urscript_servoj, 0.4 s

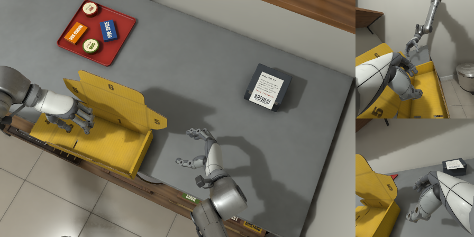R joints 68 80 -102 106 66 13 80, 655 -297 124, 3 80 -60, 100 -1 4, 72, tips 11 7 134, 25 94 135, 6 95 135, -11 97 131. L joints 50 47 -48 118 80 -51 1, 567 11 155, -7 -31 -95, -31 91 -27, 49, tips 13 -18 134, 25 -83 135, 7 -83 136, -11 -84 131. Torso joints 748. Base. Camera 327 -431 1253, 33 16 -93, 42 -91 -1
servoj([1.1847, 1.4017, -1.7819, 1.8491, 1.1536, 0.2259, 1.3925]) # right
rq_move(79) # right
set_thumb([0.011, 0.007, 0.134]) # right
set_index([0.025, 0.094, 0.135]) # right
set_middle([0.006, 0.095, 0.135]) # right
set_ring([-0.011, 0.097, 0.131]) # right
servoj([0.8795, 0.8122, -0.8461, 2.0634, 1.4026, -0.8934, 0.0103]) # left
rq_move(135) # left
set_thumb([0.013, -0.018, 0.134]) # left
set_index([0.025, -0.083, 0.135]) # left
set_middle([0.007, -0.083, 0.136]) # left
set_ring([-0.011, -0.084, 0.131]) # left
set_torso([0.748])
set_base([0.000, 0.000, 0.0000])

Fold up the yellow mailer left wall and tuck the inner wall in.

servoj([1.2603, 1.3855, -1.9383, 1.7837, 0.8871, 0.4478, 1.4079]) # right
rq_move(75) # right
set_thumb([0.011, 0.006, 0.134]) # right
set_index([0.025, 0.096, 0.135]) # right
set_middle([0.006, 0.096, 0.135]) # right
servoj([0.7514, 0.8585, -0.7945, 2.1477, 1.2336, -0.8410, 0.3305]) # left
set_middle([0.007, -0.083, 0.135]) # left
set_ring([-0.011, -0.085, 0.131]) # left
set_base([0.000, 0.000, -0.0001])
